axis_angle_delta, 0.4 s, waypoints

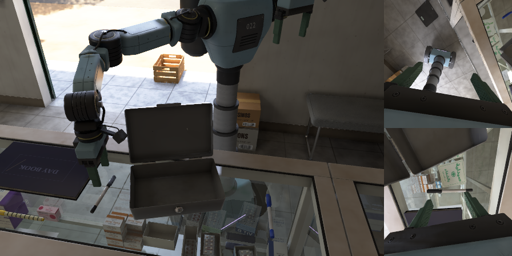R 314 -716 1077, 3 3 -100, 81 -59 1, 71. L 351 -67 1344, 0 0 -100, 0 -100 0, 110. Camera 977 -870 1660, -68 47 -57, 57 82 0

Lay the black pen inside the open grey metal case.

right position: 0.1 0.1 -0.8; rotation: 0.01 0.03 -1.00 17.0; gripper: 6.3
left position: 0.0 0.0 0.0
